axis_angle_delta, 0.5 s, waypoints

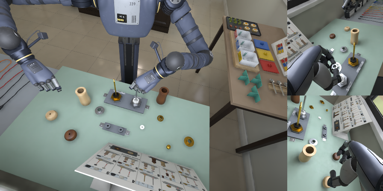R 471 -303 192, 0 0 -100, 65 76 0, 29, tips 16 16 107, 16 78 107, 6 43 74, -10 40 66, -21 39 59. L 436 60 179, -32 -26 -91, -64 77 0, 5, tips 18 -32 106, 18 -59 108, 6 -44 66, -10 -42 58, -21 -41 53. Base. Camera 847 41 711, -55 8 -83, 1 100 9

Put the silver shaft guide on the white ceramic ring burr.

right position: 0.0 0.0 0.0; gripper: 3.0; thumb: 0.0 -0.1 0.0; index: 0.0 0.1 0.0; middle: 0.0 0.0 0.0; ring: 0.0 0.0 0.0; little: 0.0 0.0 0.0
left position: 0.0 0.0 -1.6; rotation: 0.99 -0.08 -0.06 0.5; gripper: 0.2; thumb: 0.0 -0.1 -0.1; index: 0.0 0.3 -0.2; middle: 0.0 0.0 0.0; ring: 0.0 0.0 -0.1; little: 0.0 -0.1 0.0
base: 0.0 0.0 0.0
